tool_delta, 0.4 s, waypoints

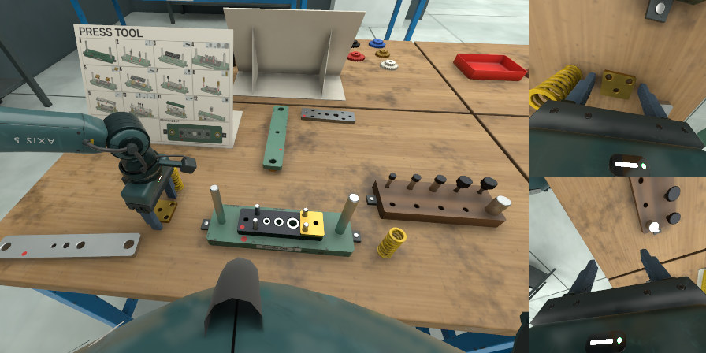R 477 285 205, 1 100 0, 24 0 97, 76. L -227 463 320, 0 100 0, -13 0 -99, 76. Base. Head -5 48. Camera 1327, 0 74 67, 100 0 0

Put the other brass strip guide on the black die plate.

R500500500 L500500500500500501449 B500500500
